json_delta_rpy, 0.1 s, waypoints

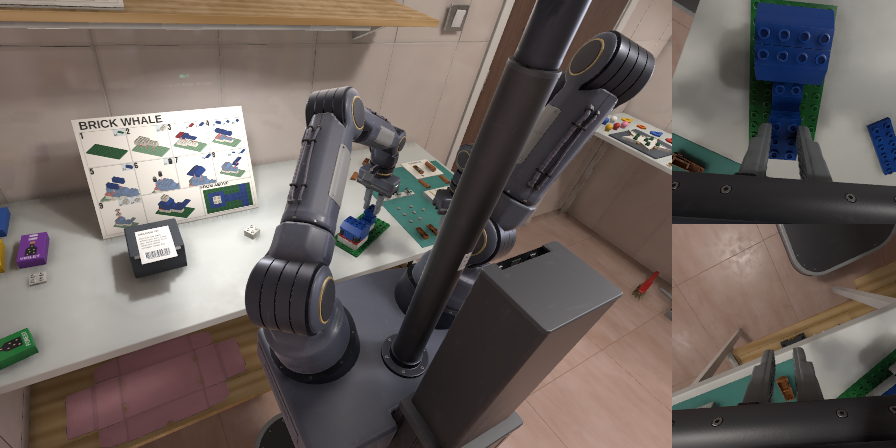R 231 -329 922, 0 0 -100, 32 95 0, 17. L 425 -224 883, 0 0 -100, 90 44 0, 25. Base. Camera -280 375 1551, 64 -44 -63, -47 -87 13

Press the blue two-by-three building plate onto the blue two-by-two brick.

{"right": {"position": {"x": 0.0, "y": -0.4, "z": -0.1}, "rotation": {"roll": -0.4, "pitch": -0.1, "yaw": 0.0}}, "left": {"position": {"x": 0.3, "y": -0.5, "z": -1.2}, "rotation": {"roll": -0.1, "pitch": 0.0, "yaw": 0.4}, "grip": 0.10}, "base": {"forward": 0.1, "left": -0.2, "turn_left": 0.0}}
